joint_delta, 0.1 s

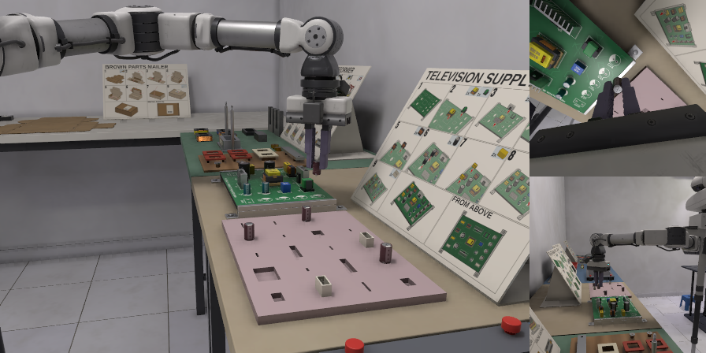R joints -64 98 94 89 82 87 -90, 766 190 96, -1 0 -100, 91 -41 -1, 14. Torso joints 612. Base. Camera 659 -623 279, 1 97 -25, 100 -1 0

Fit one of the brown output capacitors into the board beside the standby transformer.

R501505513478495487288486 B500500500
